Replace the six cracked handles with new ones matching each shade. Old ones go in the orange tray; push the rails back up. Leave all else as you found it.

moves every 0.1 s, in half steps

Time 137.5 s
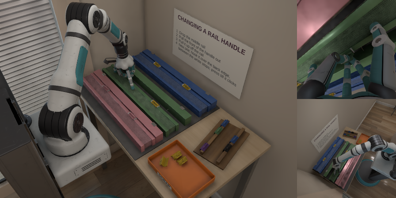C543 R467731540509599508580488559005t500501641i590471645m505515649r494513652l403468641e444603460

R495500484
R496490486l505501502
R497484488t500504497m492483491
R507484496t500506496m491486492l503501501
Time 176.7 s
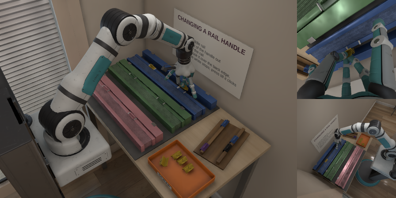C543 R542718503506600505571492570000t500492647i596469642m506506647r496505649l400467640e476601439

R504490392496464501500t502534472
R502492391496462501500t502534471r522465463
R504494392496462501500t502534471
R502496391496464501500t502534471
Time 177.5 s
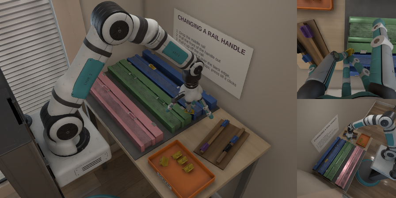C543 R544716457504600503523496597000t500492647i596469642m507505647r496505649l400467640e474587417

R504500392498464501500t503534471
R504502392497462499500t503534471r522464462
R502504391496462501500t503534471
R504504392496462501500t503534471
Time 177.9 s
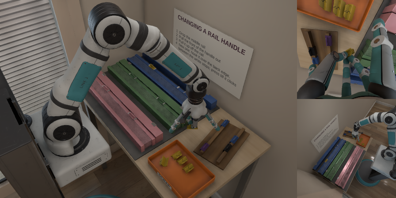C543 R545717434502600502495498600000t500492647i596469642m507505647r496505649l400467640e474584408

R504506392498464501500t503534471
R502508394498464501500t503534472
R502510394496462501500t503534472m483476478
R503512395496462501500t503534472
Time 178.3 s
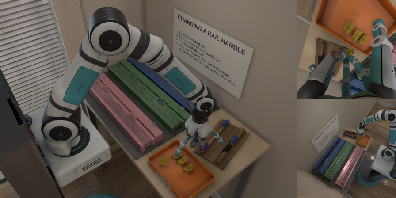C543 R546719413501600502472498596000t500492647i596469642m507505647r496505649l400467640e475583399

R502516405498462501500t503534471m483477478
R503518417498464501500t503534471
R501516440498472501500t503534471r522463461
R499514462497480499500t503534471
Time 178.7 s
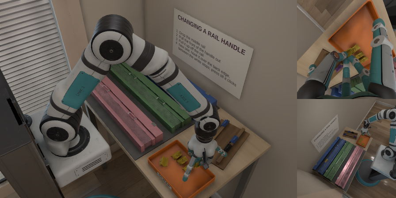C543 R547723393499600501445499584000t500492647i596469642m507505647r496505649l400467640e478585392

R498506482497488499500t504534471
Rt504534471
R498498501t504534471
Rt504534472m484477479
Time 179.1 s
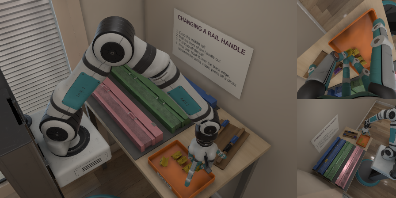C543 R547724391500600500441500581000t500492647i596469642m507505647r496505649l400467640e479586391

Rt504534472
Rt504534472
Rt504534472
R496498501t504534471
Rt504534471
Rt504534471m484478479r522463460
Rt504533471
Rt504533471
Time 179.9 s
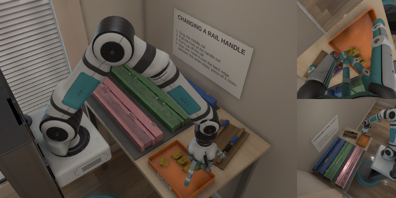C543 R547724391500600500441500581000t500492647i596469642m507505647r496504649l400467640e479585391

R498512501t504533472m484478480
R498536501t504534472
R499550498t504534472
R499548498t504534472
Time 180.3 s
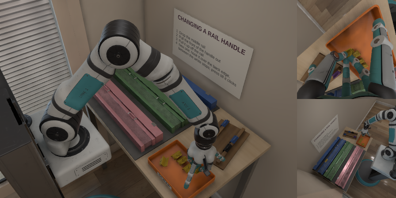C543 R547731391499600500441500581000t500492647i596469642m507505647r496504649l400467640e483589391

R497536499t504534472r522462460
R497522499t504534472
R497510499t504534472
Rt504534472m485479481
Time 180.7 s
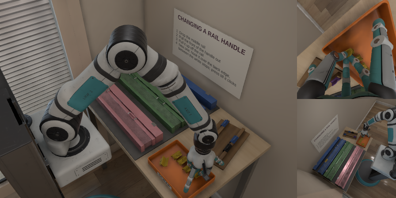C543 R547737391499600500441500581000t500492647i596469642m507505647r496504649l400467640e487592391

Rt505534472
Rt505534472
Rt505534472
Rt502519488m492489492r513478483
Rt500499500m500499500r500499500
Rm500501500r499501498
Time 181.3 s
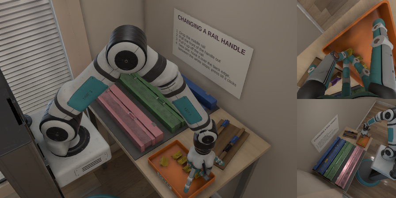C543 R547736391500600500441500581001t500490648i596469642m507506648r495505649l400467640e487592391

Rr499501498
Rt500501499m500501499r500501498
Rt500500499r500501498
Rt500496499i501500499m503503499r498503499l499500499
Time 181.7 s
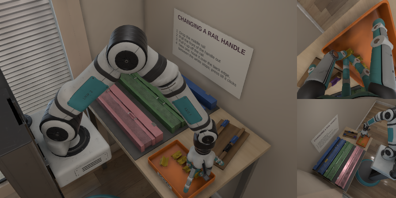C543 R547737391500600500441500581005t500489648i596469642m508507647r494507648l400467640e487592391

Rt500494499i508497494m502504500r497505499l494498495
Rt500495499i512496491m501504500l495498496
Rt500499500i511496492r499503500l488496490
Ri509497492m499501500
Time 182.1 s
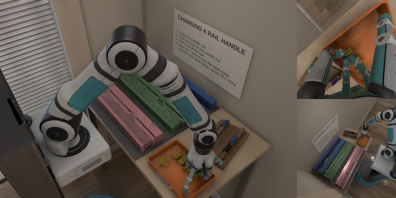C543 R547737391500600500441500581014t500483647i606465635m509511647r491511647l397466638e487592391

Rt500502500i506498495
Rl493498494
Ri504499496l494498494
Rl496499496
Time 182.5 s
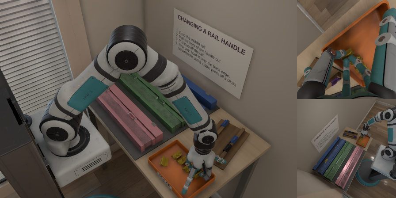C543 R547737391500600500441500581013t500485647i611464631m509511647r491512647l390464632e487592391

Rl497499497
Ri503499497l498499498
Ri503499498
R499492498t500498500m501502500r499502500l497499497
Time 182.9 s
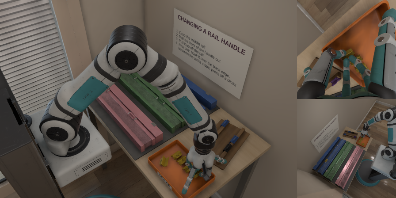C543 R547737391500600500441500581013t500485647i611464631m509511647r491512647l390464631e487592391

R499470498t500495500m503505500r497505500
R501452504t500491500m505508500r495507500
R510446522500496500500t500492500m505507500r495507500
R522450545501494502500
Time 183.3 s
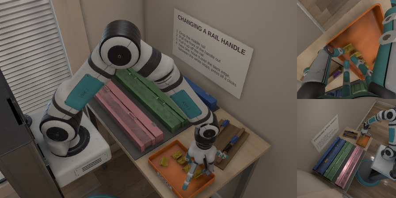C543 R548728393500600500440500580027t500477647i612463629m513517647r488517647l389464631e482588392

R534456563501494502500
R542464575501492502500
R545472580501490502500
R547478582503490501500
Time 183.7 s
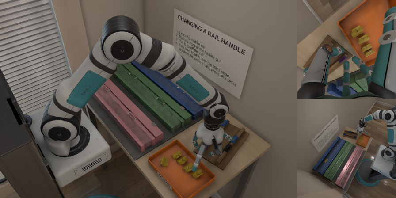C543 R557721409498600500435499576033t500476647i613463629m514520647r486520647l389464631e483589399

R548484584503492501500
R546488585503492501500
R546492585503492501500
R548496584503492501500
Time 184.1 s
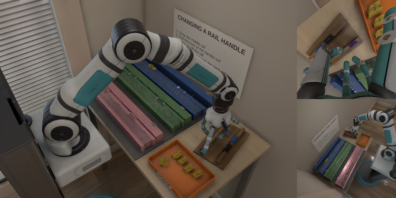C543 R566718425497600501431497573033t500476647i613463629m514520647r486520647l389464631e489595407

R548500584503492501500
R547504582503492501500
R542508575503492501500
R534510563503492501500
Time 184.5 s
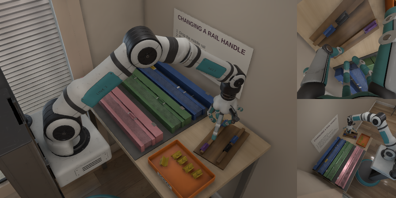C543 R577719445496600502427495568033t500476647i613463629m514520647r486520647l389464631e496606415

R523512542503492501500
R514510525
R505504508
hold
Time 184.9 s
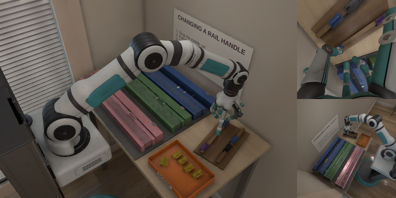C543 R581722452495600503424494565033t500476647i613463629m514520647r486520647l389464631e499612418

hold
hold
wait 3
Rl494498494
Rl504502504
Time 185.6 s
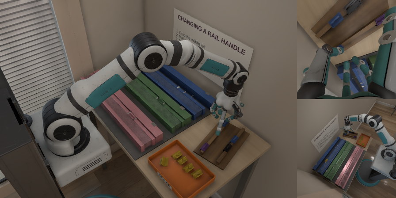C543 R581721452495600503424494565033t500475647i613463629m514520647r486520647l388463630e499612418

Rl513504510
Rl518506514
Rl519506513
Rl520507511
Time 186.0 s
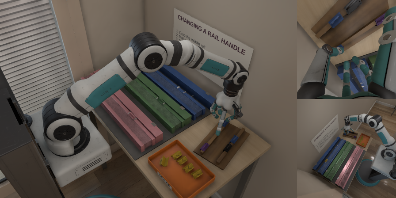C543 R581721452495600503424494565033t500475647i613463629m514520647r486520647l403468642e499612418

Rl521507510
Rl521507508
Rl522507506
Rl522507505
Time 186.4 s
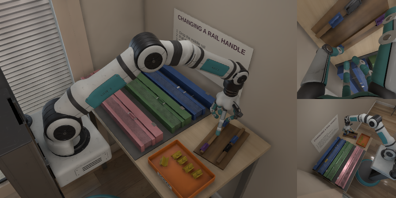C543 R581721452495600503424494565033t500475647i613463629m514520647r486520647l428476652e499612418

Rl522507503
Rl522507501
R502498499l522507500
R511496505l522507498
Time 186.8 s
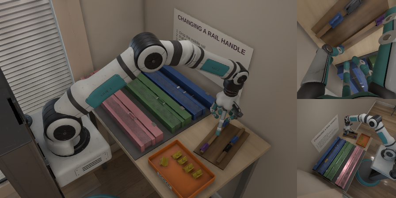C543 R581721452495600503424494565033t500475647i613463629m514520647r486520647l454485655e499612418

R520496513l522507496
R526502518l521507495
R526510518l521507493
R519514514l520507491
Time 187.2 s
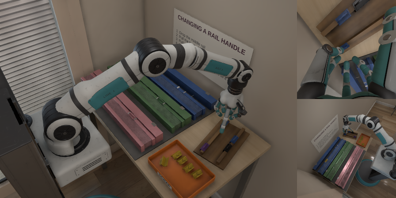C543 R586722456495600503424494565033t500475647i613463629m514520647r486520647l479493650e502619420

R510512508l519506490
R502506503l518506489
Rl517505487
Rl516505486
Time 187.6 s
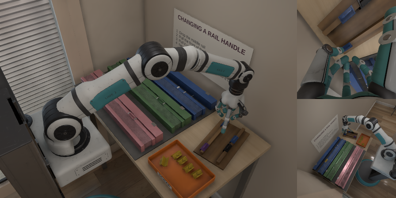C543 R588724457495600503424494565033t500475647i613463629m514520647r486520647l502501638e503622421

R499498498l515505485
Rl513504485
Rl509503487
Rl505502490
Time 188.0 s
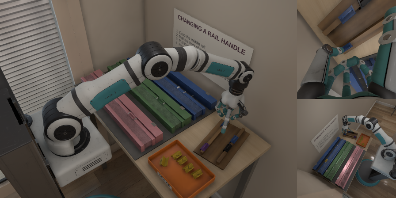C543 R588724457495600503424494565033t500475647i613463629m514520647r486520647l518506620e503622421

Rl503501492
R499502498l501500497
R499522498l501500497
R498542497l501500497
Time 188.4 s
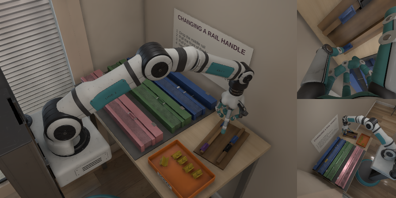C543 R588726457495600503424494565033t500475647i613463629m514520647r486520647l520506614e504623421

R498546497
R499536498l500500497
R497524499
R497512499l500500498
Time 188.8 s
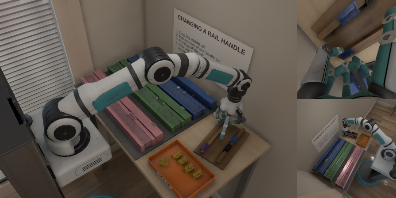C543 R588734457495600503424494565033t500475647i613463629m514520647r486520647l521507610e505627422

Rl500500497
hold
Rl500500497
Rl500500497
Rt500505500m498497500r502497500l500500497
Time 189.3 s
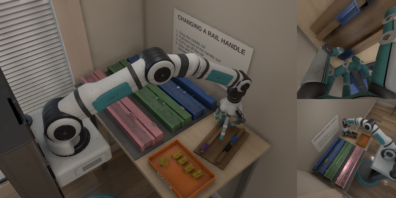C543 R588735457495600503424494565033t500476647i613463629m514520647r486520647l521507605e505628422

Rt500506500l500500497
Rl500500497
Rt500506500m498497500r502497500l500500497
Rt500506500m498497500r502497500l500500497
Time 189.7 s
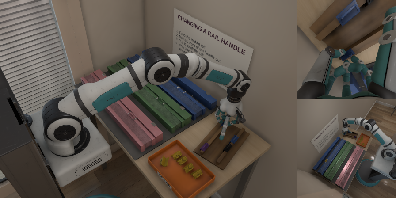C543 R588735457495600503424494565022t500483647i613463629m512516647r488517647l521507602e505628422

Rt500506500m498497500r502497500l500500497
Rt500506499m498497500r502497500l500500497
Rt500506499m498497500r502497500l500500497
Rt500506499l500500497
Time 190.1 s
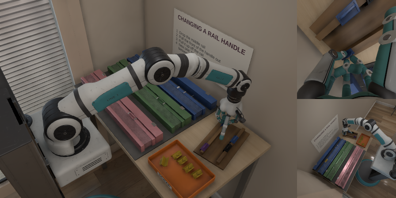C543 R588735457495600503424494565014t500490646i613463629m510514648r490515648l521507598e505628422

Rt500507498m498497500r502497500l500500497
hold
Rt500507498m498497500l499500498
Rt500508497m499496500r500496500l499500498
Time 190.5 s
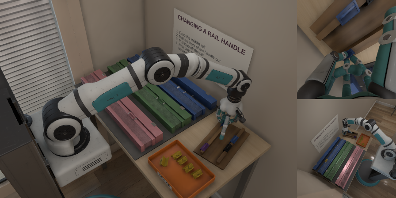C543 R588735457495600503424494565014t500492647i613463629m510516649r490516649l520507595e505627422

Rt500509496l499500498
R496496501
R494490502
R496472501t500498499l500500499
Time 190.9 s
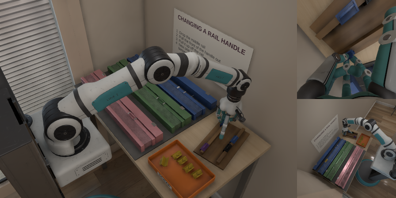C543 R587734457495600503424494565008t500498645i613463629m510514650r490514650l520507594e505627422

R497454499m499496499r500497499
R497446499t500497499r500496499
R497452499t500496500m499496499
R499470498t500497501r500497500
